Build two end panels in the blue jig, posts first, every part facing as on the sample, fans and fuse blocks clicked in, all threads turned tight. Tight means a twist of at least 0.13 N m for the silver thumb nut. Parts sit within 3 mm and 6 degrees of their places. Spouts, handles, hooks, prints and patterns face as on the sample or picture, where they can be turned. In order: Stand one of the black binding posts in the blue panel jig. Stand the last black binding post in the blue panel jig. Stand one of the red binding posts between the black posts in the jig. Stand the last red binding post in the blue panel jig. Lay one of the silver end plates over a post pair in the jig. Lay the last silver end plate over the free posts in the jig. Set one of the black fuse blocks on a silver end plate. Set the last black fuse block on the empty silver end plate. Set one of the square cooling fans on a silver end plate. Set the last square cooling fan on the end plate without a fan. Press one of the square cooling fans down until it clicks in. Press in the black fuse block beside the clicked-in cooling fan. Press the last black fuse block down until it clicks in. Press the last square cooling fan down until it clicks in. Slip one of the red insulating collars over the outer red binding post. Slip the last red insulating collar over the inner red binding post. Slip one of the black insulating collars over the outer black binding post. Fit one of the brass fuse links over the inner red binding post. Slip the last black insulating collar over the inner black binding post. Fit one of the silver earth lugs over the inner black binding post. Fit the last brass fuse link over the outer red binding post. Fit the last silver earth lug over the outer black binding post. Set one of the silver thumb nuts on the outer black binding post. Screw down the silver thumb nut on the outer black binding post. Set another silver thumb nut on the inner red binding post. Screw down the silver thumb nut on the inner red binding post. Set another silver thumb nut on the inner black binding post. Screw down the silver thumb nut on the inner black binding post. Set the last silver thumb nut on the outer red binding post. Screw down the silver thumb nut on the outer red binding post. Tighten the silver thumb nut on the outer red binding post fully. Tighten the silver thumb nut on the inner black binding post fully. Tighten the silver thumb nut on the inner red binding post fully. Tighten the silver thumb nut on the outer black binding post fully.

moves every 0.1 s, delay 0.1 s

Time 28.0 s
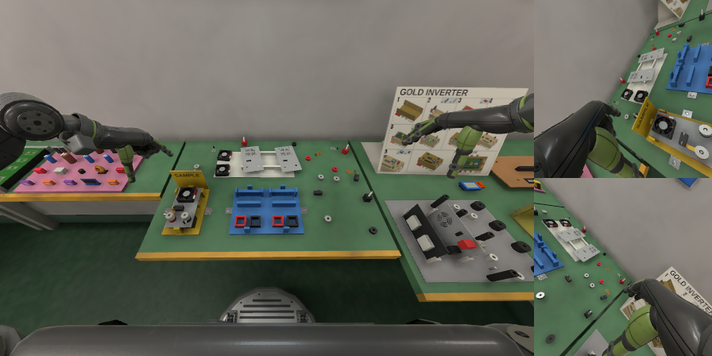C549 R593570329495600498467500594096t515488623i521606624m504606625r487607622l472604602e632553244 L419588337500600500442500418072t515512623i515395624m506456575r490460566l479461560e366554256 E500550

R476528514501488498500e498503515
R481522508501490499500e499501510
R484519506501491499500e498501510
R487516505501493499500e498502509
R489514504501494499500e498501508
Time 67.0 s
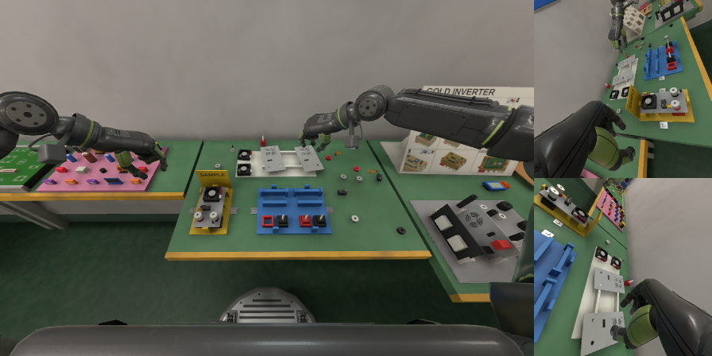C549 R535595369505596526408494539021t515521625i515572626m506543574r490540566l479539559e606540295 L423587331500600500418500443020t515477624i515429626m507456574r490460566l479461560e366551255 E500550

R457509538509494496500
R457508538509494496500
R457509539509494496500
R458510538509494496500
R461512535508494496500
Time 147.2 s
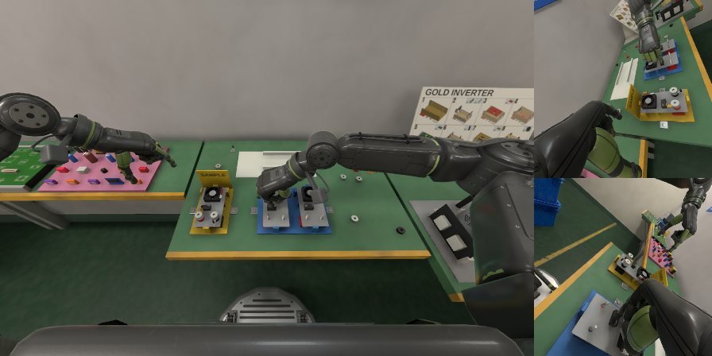C549 R502610322498600502400498501000t521543580i518543623m506544574r490540566l478539560e599554302 L423587332500600500418500443059t515504624i515403625m507456574r490460566l479461559e367551256 E500550

Rt500501500i498509503
Ri498511504
hold
hold
R506508498
R508498498i497513504
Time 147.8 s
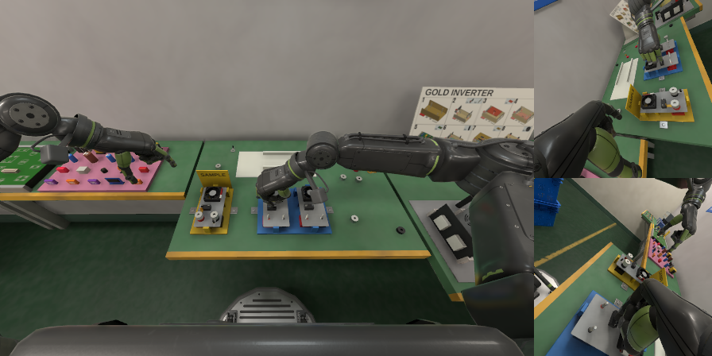C549 R502610322498600502400498501000t521544580i518543623m506544574r490540566l478539560e599555302 L423587332500600500418500443059t515504624i515403625m507456574r490460566l479461559e367551256 E500550

R515487499i498512503
R525477499i498508502
R539479499i500499500e529489477
R549488499i501496499
R549497499
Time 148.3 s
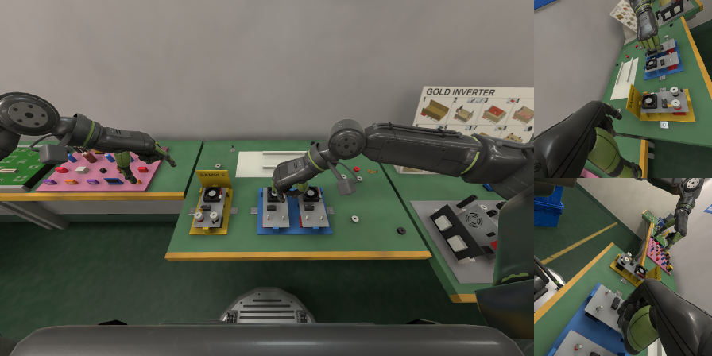C549 R515602321499600501400499501000t521544580i516555626m506544574r490540566l478539560e607551295 L423587331500600500418500443059t515504624i515403625m507456574r490460566l479461559e367551255 E500550

R541503499i501495498
R525508500i500496499
R512509500i500496499
R504506499i500497499
Ri500499500
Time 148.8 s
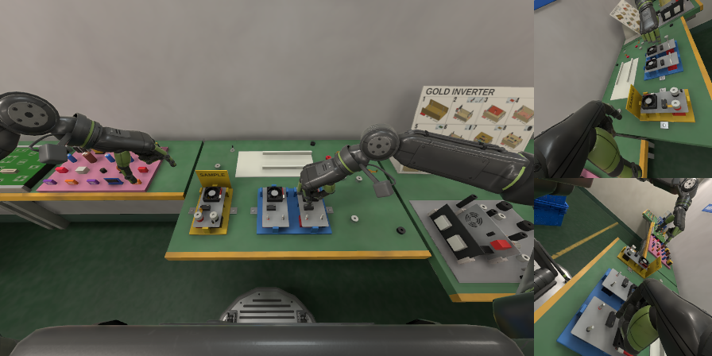C549 R530605321499600501400499501000t521544580i517547624m506544574r490540566l478539560e617553283 L423587331500600500418500443059t515504624i515403625m507456574r490460566l479461559e366551256 E500550

Ri500501500
hold
R501500499
R501503500i500499500
R501506500i500498500
R501507499i500499500
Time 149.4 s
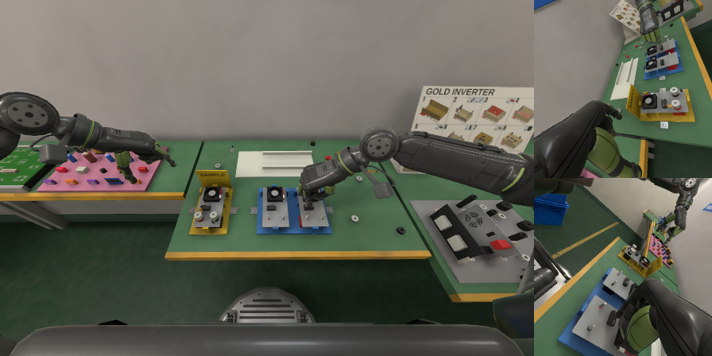C549 R530606321500600501400500501000t521544580i517548624m506544574r490540566l478539560e618553283 L423587331500600500418500443059t515504624i515403625m507456574r490460566l479461559e366551256 E500550

R501506499i500501500
R500506499
R500506499
R501507499
R502509499i500502501
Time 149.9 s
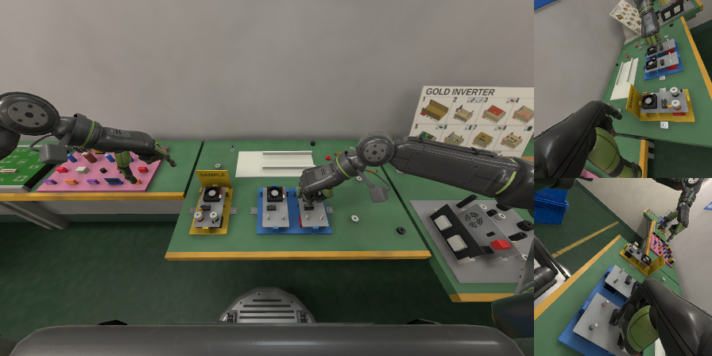C549 R530609321499600501400499501000t521544580i518545623m506544574r490540566l478539560e617555283 L423587331500600500418500443059t515504624i515403625m507456574r490460566l479461559e366551256 E500550

R502512499i499506502
R503514499
R504516499
R504517499i498508503e500502500
Ri498509503
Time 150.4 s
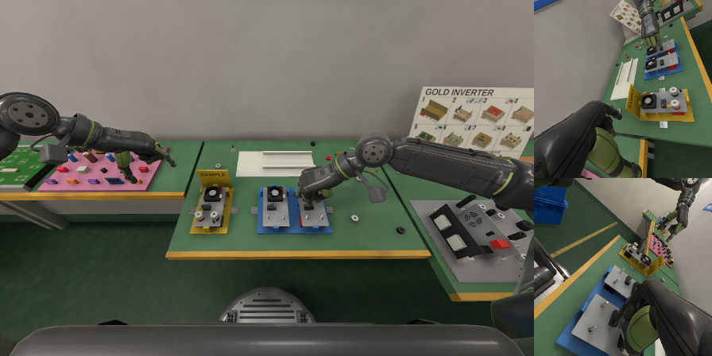C549 R530609322498600502400498501000t521543580i518543623m506544574r490540566l478539560e618555284 L423587332500600500418500443059t515504624i515403625m507456574r490460566l479461559e367551256 E500550

Ri498510503
R505517499499500498500i498509503
Ri498510504
Ri498511504
R506515498i498513504
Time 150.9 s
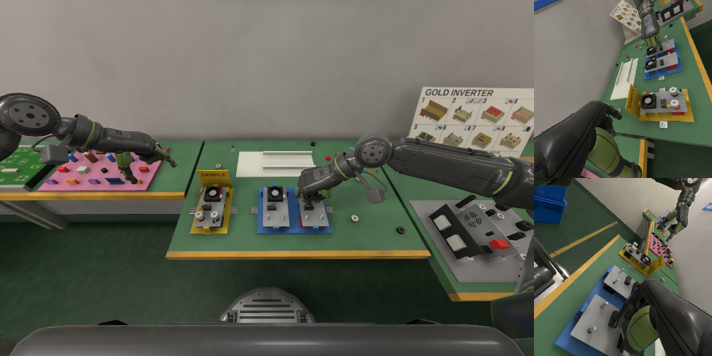C549 R530610322499600502400499502000t521544580i518541622m506544574r490540566l478539560e617555284 L423587332500600500418500443059t515504624i515403625m507456574r490460566l479461559e367551256 E500550

R506508498i497516505
R505498500i497516505
R504486507i497515504
R504475515
R506479523i499502500
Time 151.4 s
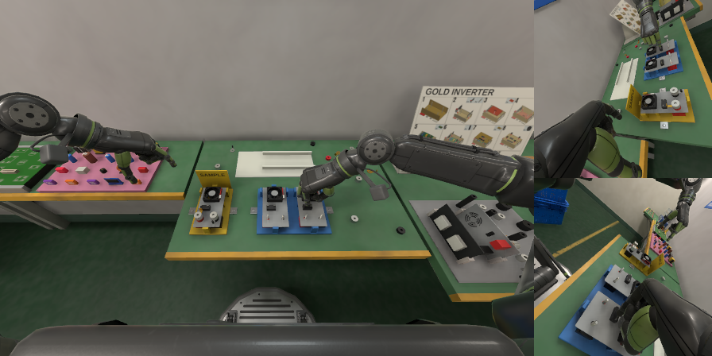C549 R531607322500600501400500501000t521544580i516554626m506544574r490540566l478539560e617554284 L423587331500600500418500443059t515504624i515403625m507456574r490460566l479461559e366551256 E500550

R508493527i501496499
R506504520i501493499
R503508509
Ri501495499
R501501499i501496499
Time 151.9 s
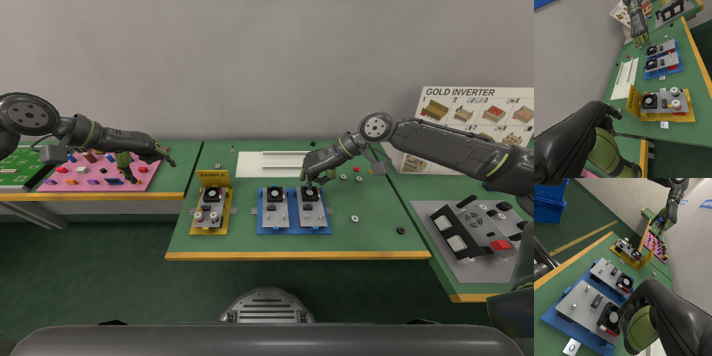C550 R534604333500600501400500501000t521544580i517552626m506544574r490540566l478539560e614554287 L423587331500600500418500443059t515504624i515403625m507456574r490460566l479461559e366551255 E500550

hold
hold
R500503499
R500507500e499501501
R501508499e499500501
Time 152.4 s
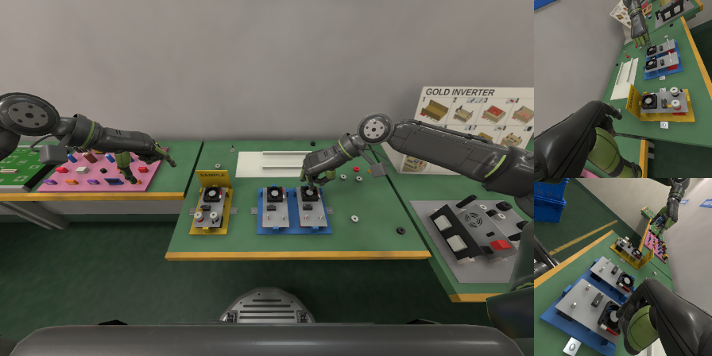C549 R534605333500600501400500501000t521544580i518548625m506544574r490540566l478539560e615554287 L423587331500600500418500443059t515504624i515403625m507456574r490460566l479461559e366551255 E500550

R501506499
R501506499
R500505499
R501508499
R502511499
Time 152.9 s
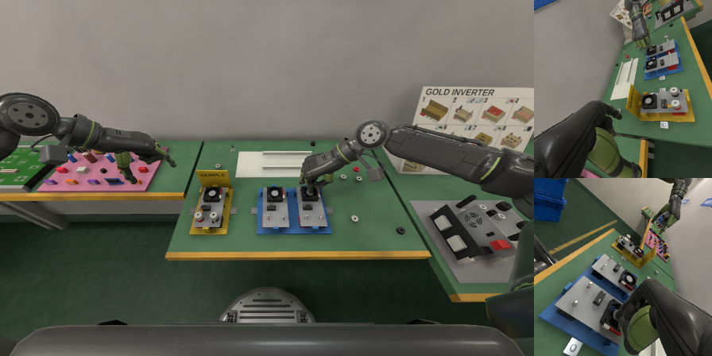C549 R533608333500600501400500501000t521544580i518547624m506544574r490540566l478539560e614555287 L423587331500600500418500443059t515504624i515403625m507456574r490460566l479461559e367551256 E500550

R503513499i499503501
R503515499i499504501
R504516499
R505517499i499505502
R505517499i498509503
